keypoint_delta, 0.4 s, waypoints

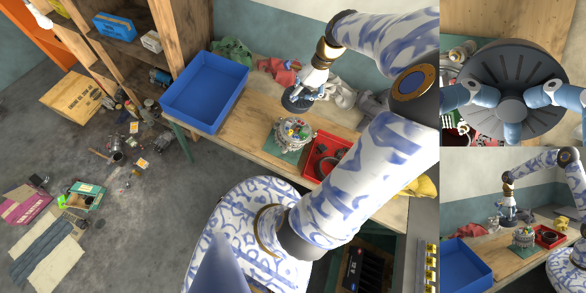R 304 513 435, 0 100 0, 80 0 60, 26, tips 0 -22 131, 18 10 131, -18 11 131. Base. Camera 711, 0 92 40, 100 0 0

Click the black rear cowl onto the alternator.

R495495412520500496480500496t500514491i482490485m520488484 B500500500
